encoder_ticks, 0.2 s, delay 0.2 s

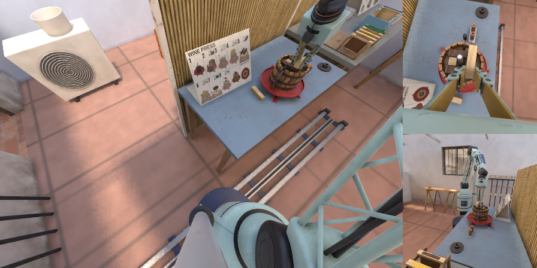R joints -14 31 105 -29 29 61, 863 130 985, 36 -15 -92, -39 -92 0, 27. Torso joints 37. Base. Head 31 64. Camera 33 242 1445, 38 23 -90, 51 -86 0
1885,2399,3238,1713,2378,2748,27,37,0,0,2048,2399,2774

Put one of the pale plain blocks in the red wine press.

1882,2410,3246,1693,2361,2772,16,37,0,0,2048,2399,2773
